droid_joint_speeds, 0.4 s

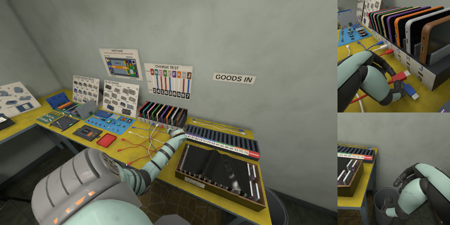R joints -6 51 12 129 91 -77 59, 377 -289 1014, 2 57 -82, 100 -4 0, 14, tips 14 21 91, 14 58 91, 6 37 62. L joints 16 11 8 85 -10 -87 138, 508 444 841, 57 14 -81, 20 -98 -3, 5, tips 16 -26 91, 15 -50 92, 5 -38 53. Torso joints 319. Base. Head 44 35. Camera 84 60 1463, 56 57 -60, 69 -72 -4

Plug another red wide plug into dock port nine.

[0.00, 0.00, 0.00, 0.00, 0.00, 0.00, 0.00, 0.83, 0.000, 0.000, 0.000, 0.000, 0.000, 0.000, 0.000, 0.000, 0.000, 0.16, 0.04, -0.02, -0.40, -0.10, 0.17, 0.11, 1.00, 0.000, 0.000, 0.000, 0.000, 0.000, 0.000, 0.000, 0.000, 0.000, 0.000, 0.000, 0.000, 0.000, 0.00, 0.00]
